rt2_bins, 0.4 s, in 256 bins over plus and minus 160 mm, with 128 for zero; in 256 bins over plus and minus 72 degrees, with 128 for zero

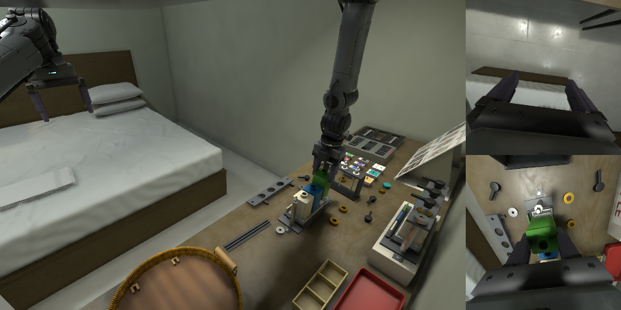R 55 -649 946, 0 0 -100, -100 -4 0, 51. L 505 -1 1217, 0 0 -100, 0 100 0, 94. Base. Camera -247 21 1423, 67 -54 -51, -64 -77 -1

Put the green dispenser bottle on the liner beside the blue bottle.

0 128 128 120 128 128 128 142 128 128 128 128 128 128 0 128 128 128
